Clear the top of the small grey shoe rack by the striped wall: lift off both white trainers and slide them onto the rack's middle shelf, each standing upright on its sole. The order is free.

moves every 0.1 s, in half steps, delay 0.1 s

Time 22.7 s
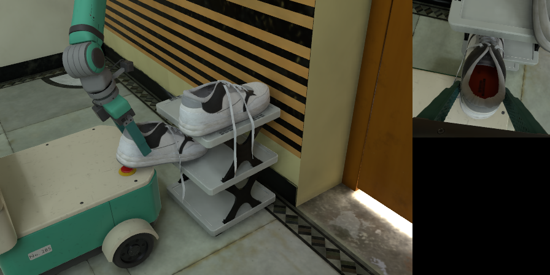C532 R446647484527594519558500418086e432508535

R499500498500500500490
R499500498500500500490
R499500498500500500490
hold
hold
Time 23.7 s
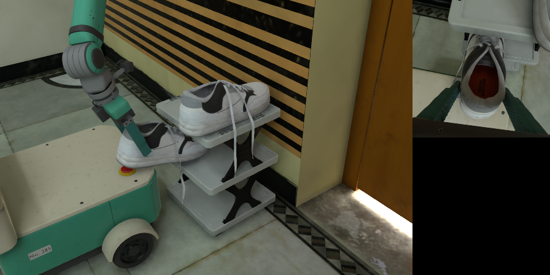C532 R446648484527594520558500418086e432508534

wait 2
R512504508501500497500
R524508516502500495500
R532512526504500494500
R533512528504500494500
R536514530504502494500e510500498
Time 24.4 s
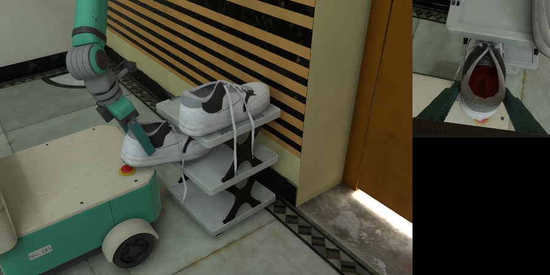C532 R449648486529593521558500419086e432508534

R537512532504502494500
R540512533502502495500
R536510529502502495500
R522506517
R509504507
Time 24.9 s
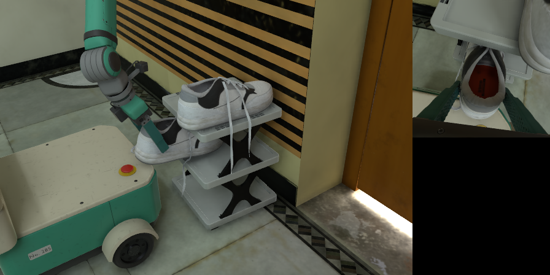C532 R457651493532592524559501419086e434508534

hold
hold
hold
hold
hold
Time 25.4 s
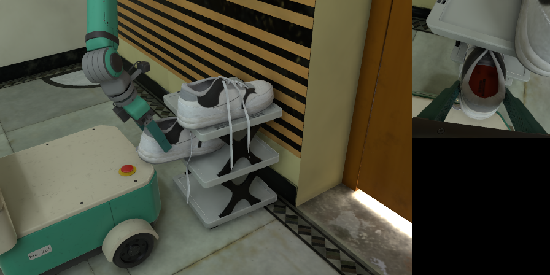C532 R459651493533591524558500418086e434508534

hold
hold
hold
hold
hold
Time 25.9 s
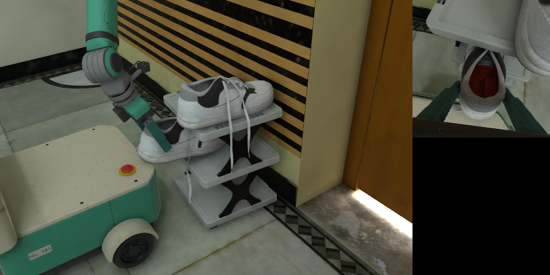C532 R459651493533591524558500418086e434508534

hold
hold
hold
hold
hold
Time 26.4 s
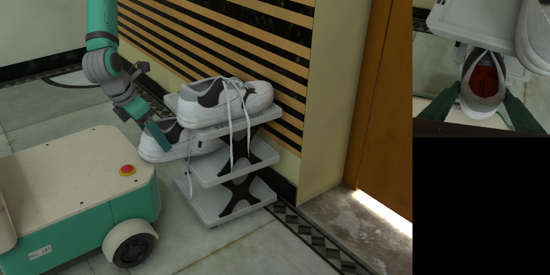C532 R459651493534591524557501418086e434508534

hold
hold
hold
hold
hold
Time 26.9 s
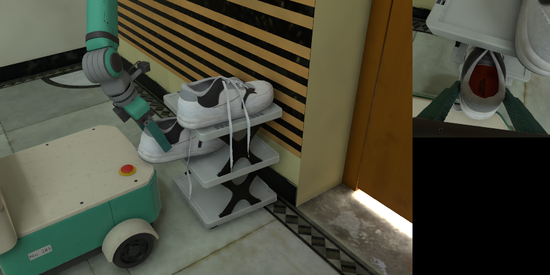C532 R459651493534591524557501418086e434508534

hold
hold
hold
hold
hold
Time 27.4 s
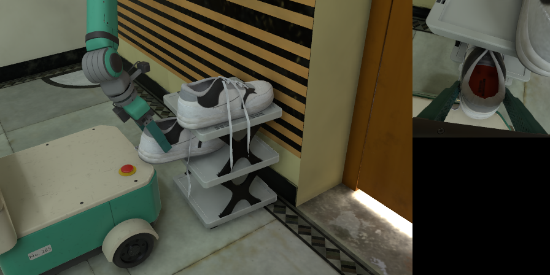C532 R459651493534591523557500418086e434508534

hold
hold
hold
hold
hold
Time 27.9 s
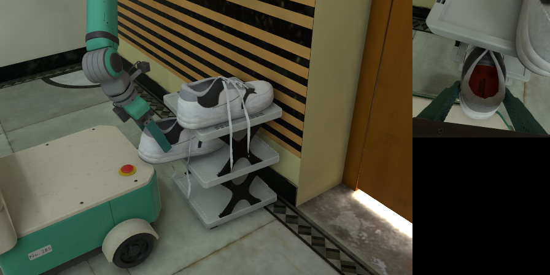C532 R459651493534591523557500418086e434508534

hold
hold
hold
hold
hold
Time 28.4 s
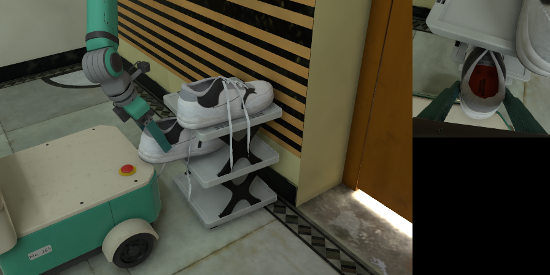C532 R459651493534591523557500418086e434508534

R503500501
R513502510501500497500
R523504519503500497500
R527506524505500496500
R527508524504500494500
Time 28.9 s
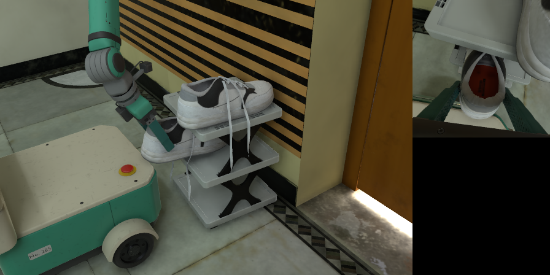C532 R461652495535591524557500418086e434508534

R521512526505504491500
R515516526507506491500
R508522525508506488500
R506524526510508487500
R510518529509508490500
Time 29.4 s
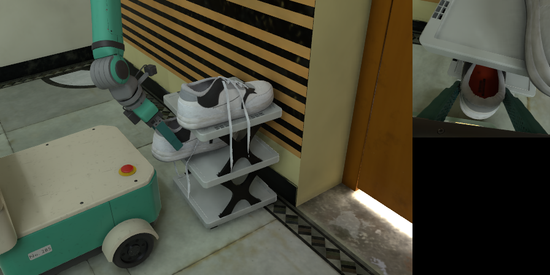C532 R466656502543586527554499416086e433510529

R513512531506510493500e507504486
R520506537503510497500
R524502538503510501500
R527502534
R525502524503502501510
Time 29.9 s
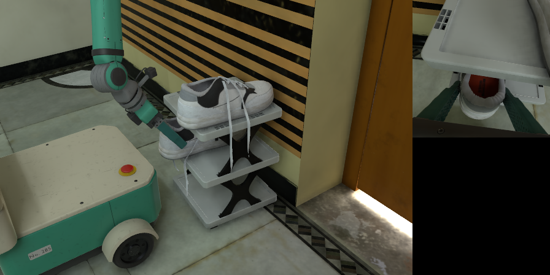C532 R471659510551582525545499411086e434510527

R517502515
hold
hold
hold
hold
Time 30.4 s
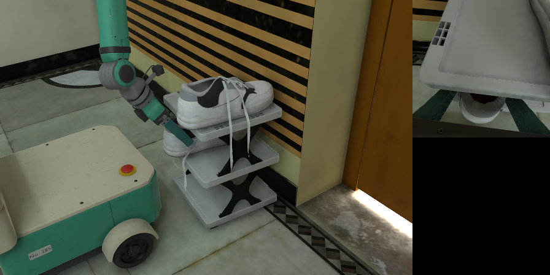C532 R474660514551582525544500410096e435510528

hold
R490484496
R481468491
R473454487
R465444482e504480552
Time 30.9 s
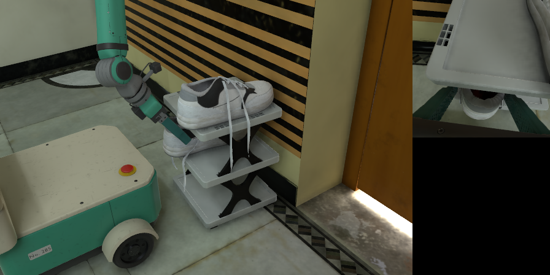C532 R472656513551582525544500410096e435508533

R457432479e506476556
R453422476e501474556
R455414475e499472555
R464408476497500499460e499470555
R481402480490498497460e504462563
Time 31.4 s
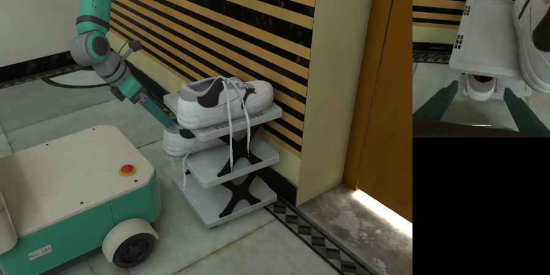C532 R461637507551583525544500410096e436502548

R497400482485498495460e511454569
R510400483483500496477e513450568
R522402480481500495500e513450564
R538408471481498495500e517456551
R551418460481498495500e520464537
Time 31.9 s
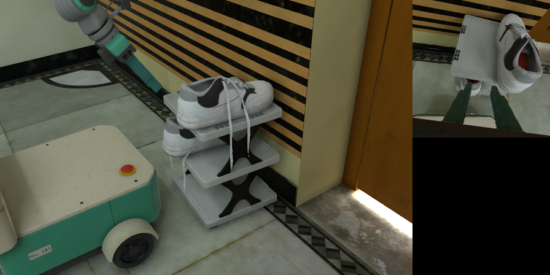C532 R460611502552584515545488411040e438490565

R566434449481498495500e521476524
R573450446481500495500e522484511
R571464447483500496500e520492502
R566472451486500497500e518498497
R552480459488500496500e514500497
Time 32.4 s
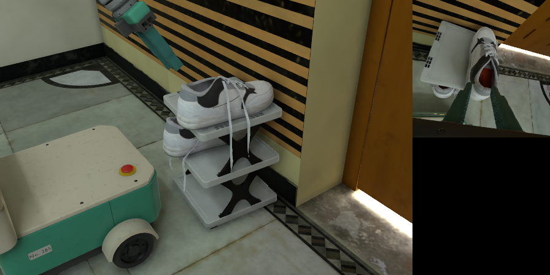C532 R477595489554584501545472416040e444484571

R539484469488500498500e510500498
R521490483493500499500e506498500
R508496494
hold
hold
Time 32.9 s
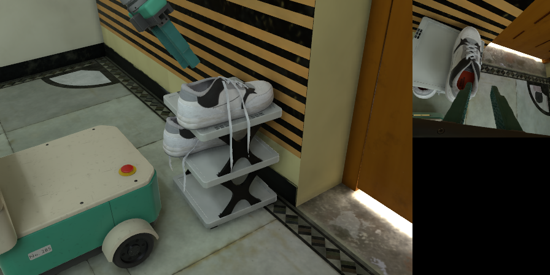C532 R485591483556583495545465418040e446484570

R507522501
R515546500
R523564497
R532572498e510526466
R538570497e515526463
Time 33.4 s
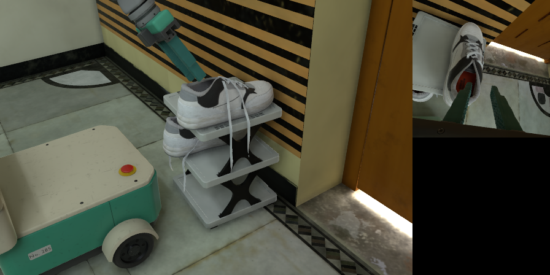C532 R489602482556583495545465418040e446487566

R538562497
R535552496
R531544496
R525534498
R517526499
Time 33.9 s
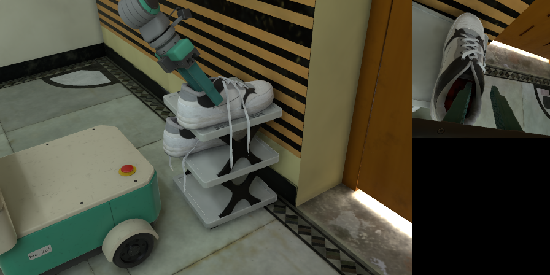C532 R499617482556583495545465418040e448493557

R509514501
hold
hold
R500500500500500500460
hold
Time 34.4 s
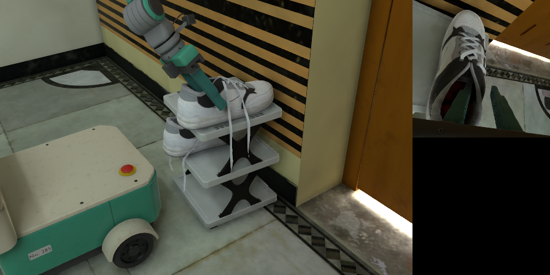C532 R501620482556583495545465418039e448495555

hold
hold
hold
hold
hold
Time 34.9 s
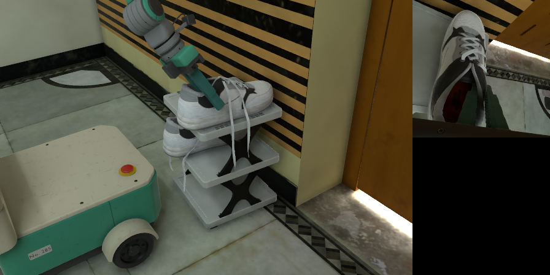C532 R501620482556583495545465418014e448495555

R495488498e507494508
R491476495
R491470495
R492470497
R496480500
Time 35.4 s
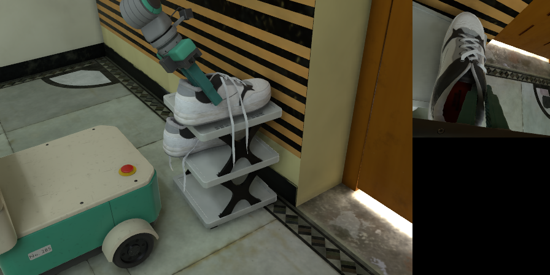C532 R499615481555583495545465418016e449493557

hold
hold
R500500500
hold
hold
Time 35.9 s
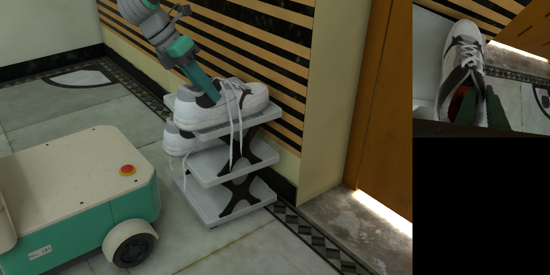C532 R498614481556583495545465418018e449493558

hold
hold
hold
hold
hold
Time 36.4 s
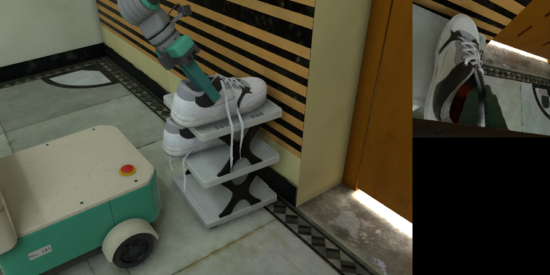C532 R499614481556583495545464418012e449493558

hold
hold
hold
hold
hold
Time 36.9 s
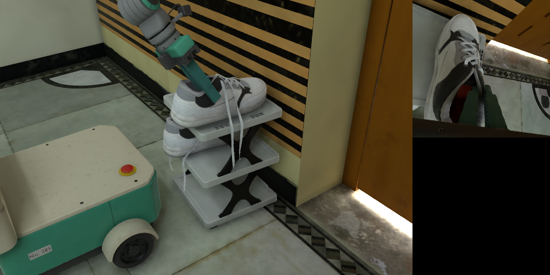C532 R499614481556583495545464418011e449493558

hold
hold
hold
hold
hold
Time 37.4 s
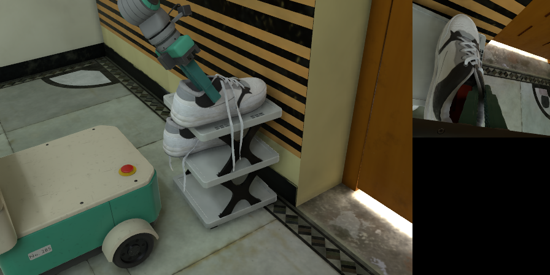C532 R499614481556583495545464418011e449493558

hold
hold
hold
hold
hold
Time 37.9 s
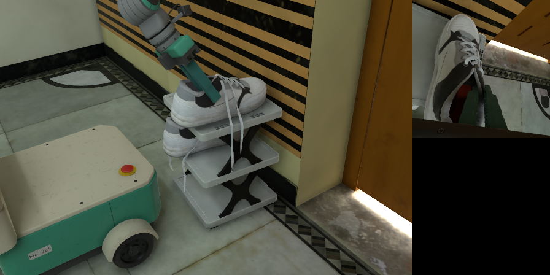C532 R499614481556583495545464418011e449493558

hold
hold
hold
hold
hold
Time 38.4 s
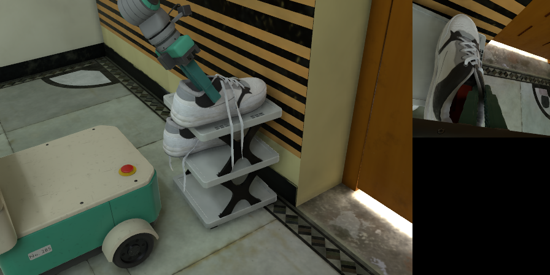C532 R499614481556583495545464418011e449493558

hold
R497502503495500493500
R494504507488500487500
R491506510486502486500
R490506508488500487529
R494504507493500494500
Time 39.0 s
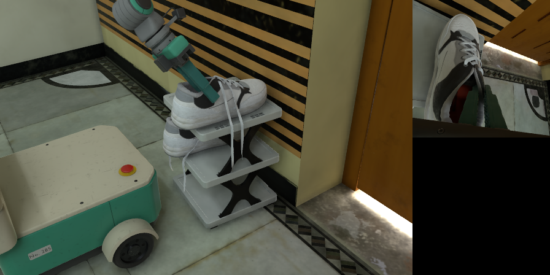C532 R498615482562578488541455421011e443493560

R496502502
hold
hold
hold
hold
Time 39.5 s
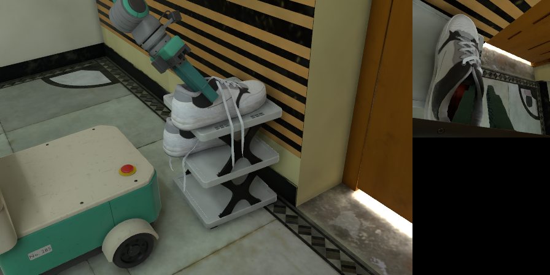C532 R497615482564575485540451423038e441493560

hold
hold
hold
R502510499507496506500e516506487
R503520497514492514500
R502520495515494515500
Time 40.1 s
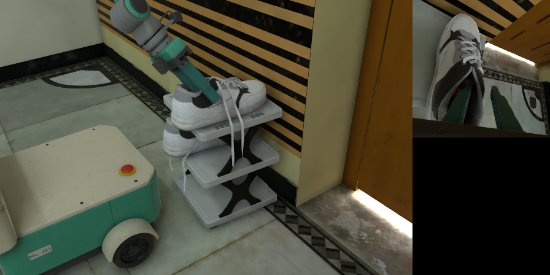C532 R497617482562578489543455422040e442493559

R502516499512494513500
R500510500506496508500
hold
hold
R500498500500500500460
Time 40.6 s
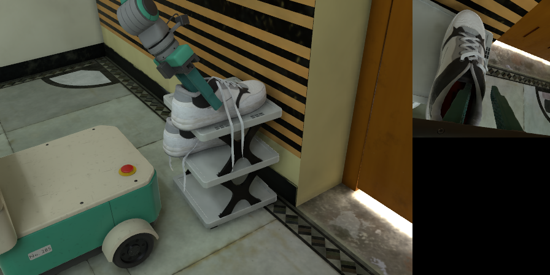C532 R497620482556583497549464421040e446496555

hold
R500500500
hold
hold
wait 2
R497488497
